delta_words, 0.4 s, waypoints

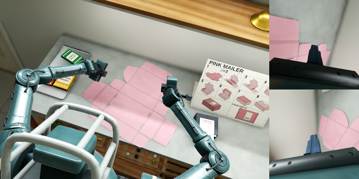R 251 957 681, 17 55 82, 1 83 -55, 0. L -92 1083 814, 30 82 49, 44 -58 69, 0. Base. Camera 1186, 6 84 55, 100 -7 0

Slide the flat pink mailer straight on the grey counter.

R right 22 down 101 near 67 tipnear 21 cw 19 tipleft 12 L right 0 tipaway 0 B500500500
